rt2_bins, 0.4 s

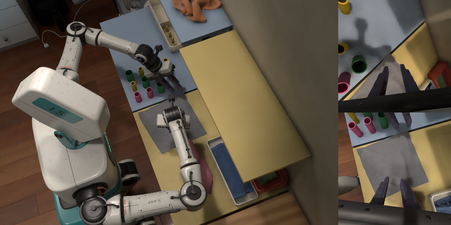R 412 73 92, 5 28 -96, 91 -40 -7, 34. L 490 256 77, 37 -32 -87, 78 -41 48, 36. Base. Camera 267 -600 1515, 9 46 -88, 93 -35 -9

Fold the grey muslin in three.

0 146 120 125 129 109 155 186 127 128 126 119 138 153 184 128 128 128
